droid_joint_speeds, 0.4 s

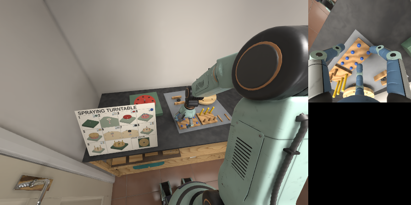R joints 7 17 121 1 34 -22, 390 -50 98, 0 0 -100, 97 24 0, 65, tips 0 -49 147, 31 18 147, -32 19 147. Torso joints 274. Base. Camera 51 199 691, 66 -10 -74, -14 -99 0

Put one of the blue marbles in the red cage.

[0.00, 0.05, 0.02, 0.00, -0.08, 0.00, 0.76, 0.000, 0.041, -0.001, -0.016, -0.009, 0.000, 0.022, -0.015, 0.000, 0.000, 0.000, 0.000, 0.000]
